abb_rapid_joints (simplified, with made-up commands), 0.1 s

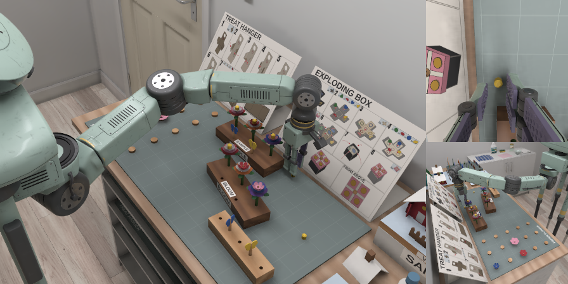R joints -18 104 91 66 77 95 41, 833 -171 51, 0 0 -100, -100 -2 0, 23. Torso joints 613. Base. Camera 78 -826 955, 44 62 -65, 82 -57 1
MoveAbsJ [-17.9,104.1,90.9,65.9,76.8,94.9,40.7], v10, fine, tool0;
g_MoveTo 23.4;
Set_torso [612.8];
Set_base [0.0,0.0,0.0];

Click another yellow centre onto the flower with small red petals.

MoveAbsJ [-18.0,103.9,91.0,66.2,76.9,94.6,40.4], v20, fine, tool0;
Set_base [-0.2,0.2,0.0];
